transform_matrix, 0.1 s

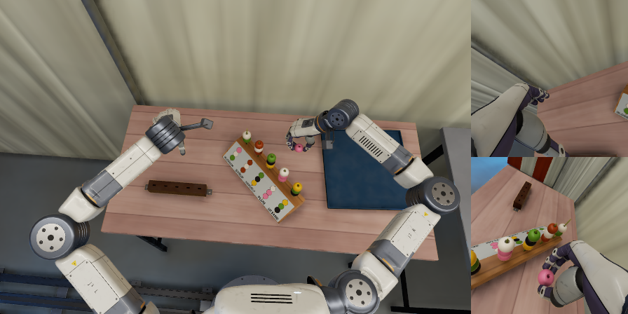R 539 -290 168, -15 0 -99, 57 82 -9, 24, tips 15 25 125, 24 65 125, 6 63 126, -10 43 57, -22 41 52. L 616 91 306, 0 0 -100, -100 0 0, 96, tips 15 12 123, 21 -106 124, 4 -106 125, -13 -107 122, -28 -104 102. Base. Camera 128 25 1151, 40 -9 -91, -25 -97 -2
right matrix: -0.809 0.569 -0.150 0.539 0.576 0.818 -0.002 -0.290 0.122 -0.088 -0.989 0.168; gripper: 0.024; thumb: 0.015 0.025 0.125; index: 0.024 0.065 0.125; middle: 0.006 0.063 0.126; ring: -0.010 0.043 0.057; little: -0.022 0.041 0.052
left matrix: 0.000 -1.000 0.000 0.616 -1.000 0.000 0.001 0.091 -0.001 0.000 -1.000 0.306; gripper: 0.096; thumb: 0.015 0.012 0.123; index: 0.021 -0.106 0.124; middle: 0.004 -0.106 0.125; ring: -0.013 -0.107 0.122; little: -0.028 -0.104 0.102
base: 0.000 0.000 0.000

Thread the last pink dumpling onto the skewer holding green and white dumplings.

right matrix: -0.829 0.540 -0.143 0.572 0.547 0.837 -0.008 -0.246 0.115 -0.085 -0.990 0.186; gripper: 0.009; thumb: 0.015 0.035 0.123; index: 0.023 0.062 0.124; middle: 0.006 0.058 0.124; little: -0.022 0.041 0.051
left matrix: 0.000 -1.000 0.000 0.615 -1.000 0.000 0.000 0.091 0.000 0.000 -1.000 0.306
